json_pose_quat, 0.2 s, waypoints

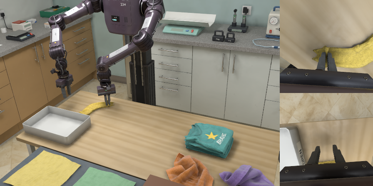R 531 -188 94, 0 0 -100, -100 -5 0, 36. L 409 29 16, 0 0 -100, 67 -75 0, 6. Base. Camera 1760 1062 985, -76 -45 -47, -48 88 -5
{"right": {"position": [0.531, -0.188, 0.094], "rotation": [0.000, 0.724, -0.690, 0.001], "gripper": 0.036}, "left": {"position": [0.409, 0.029, 0.016], "rotation": [0.002, 0.934, 0.356, 0.001], "gripper": 0.006}, "base": [0.000, 0.000, 0.000]}

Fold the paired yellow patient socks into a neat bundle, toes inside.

{"left": {"position": [0.410, 0.030, 0.022], "rotation": [0.002, 0.935, 0.354, 0.002], "gripper": 0.005}}
